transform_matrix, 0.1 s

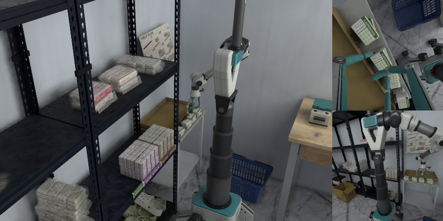R 376 -443 753, 0 1 -100, -58 81 1, 82, tips 0 -53 200, -31 -18 157, -46 27 199. Base. Camera -547 1779 2117, 41 -77 -49, -89 -46 0
matrix: -0.814 -0.580 -0.003 0.376 -0.580 0.814 0.006 -0.443 -0.001 0.007 -1.000 0.753; gripper: 0.082; thumb: 0.000 -0.053 0.200; index: -0.031 -0.018 0.157; middle: -0.046 0.027 0.199
base: 0.000 0.000 0.000

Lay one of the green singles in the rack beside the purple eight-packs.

matrix: -0.814 -0.580 -0.002 0.377 -0.580 0.814 0.002 -0.446 0.000 0.002 -1.000 0.753; index: -0.031 -0.017 0.157
